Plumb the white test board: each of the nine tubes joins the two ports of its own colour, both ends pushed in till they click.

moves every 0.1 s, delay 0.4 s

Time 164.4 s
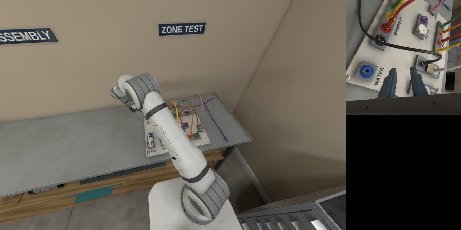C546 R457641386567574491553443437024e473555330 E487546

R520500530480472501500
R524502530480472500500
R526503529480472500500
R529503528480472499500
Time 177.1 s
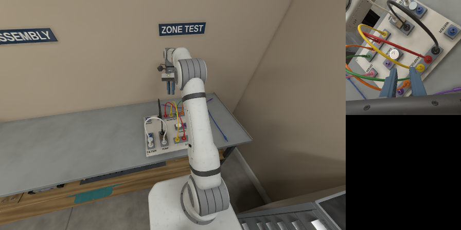C546 R498611404503588452421531553021e513546343 E487546

R546486476500517486500
R547490475501518486500
R549495475501519485500
R549499475500520484500
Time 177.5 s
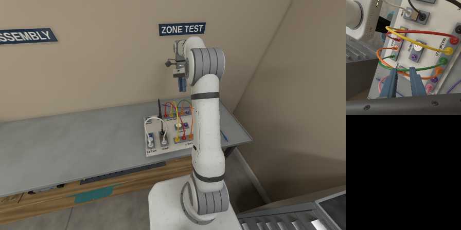C546 R516600394508587452444543570021e520535332 E487546

R548506476500521483500
R548512477501522482500
R546518479501523481500
R543524481501523481500
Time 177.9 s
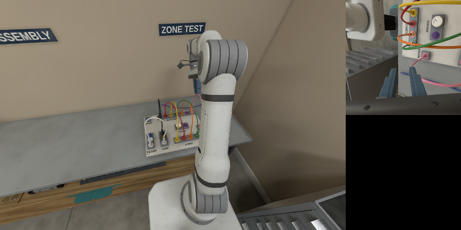C546 R536596383513586450475551582021e527528322 E487546

R540531484501524480500
R537536486501525479500
R533540489501525480500
R530542491501525480500
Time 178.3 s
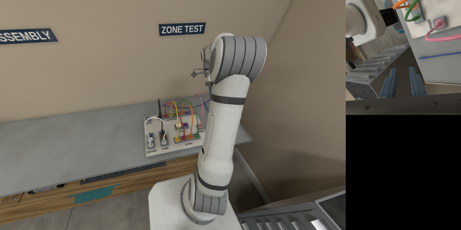C546 R556602374518583446518551584021e533526317 E487546

R527545492501524481500
R524547493501523481500
R522548494501523482500
R519548495502522483500
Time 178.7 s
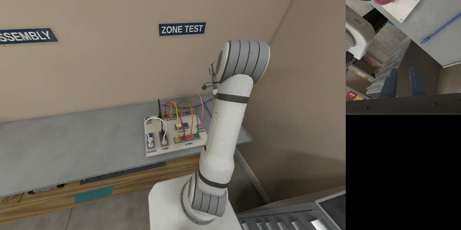C546 R572618368520578440560538570021e539528322 E487546

R516546495501519485500
R513542496501515487500
R509534497501510491500
R505525496501506495500
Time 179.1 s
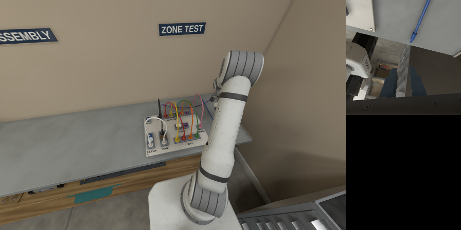C546 R582638365519573434588517544021e547537332 E487546

R502513497
hold
R500499500500500500500
R500499500
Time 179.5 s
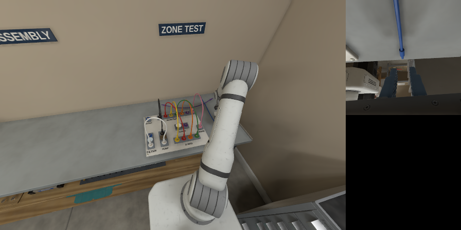C546 R587655363517571431597501526021e553547341 E487546

R500501499
R501507494
R502514489
R502518488500501500500
R501519489
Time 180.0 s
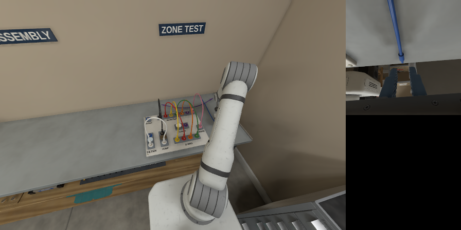C546 R587657363517571431597500524021e554549342 E487546

R501516493
R501512496
hold
R500502499
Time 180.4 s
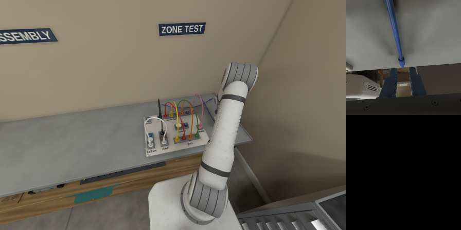C546 R588662359517570431597500524021e555550343 E487546

hold
hold
R500502499500500500479
hold
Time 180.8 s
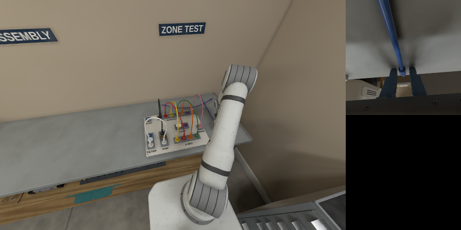C546 R588667357517571431597500523021e557552344 E487546

hold
hold
hold
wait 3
R500488502501502500500
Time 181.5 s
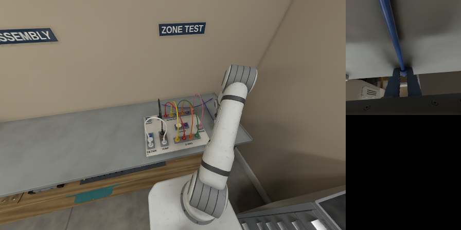C546 R588667357516570431597500523010e557552344 E487546

R500473506502505500500
R499460513504511500500
R497456521505518501500
R495455529506523501500
R492457533508526500500
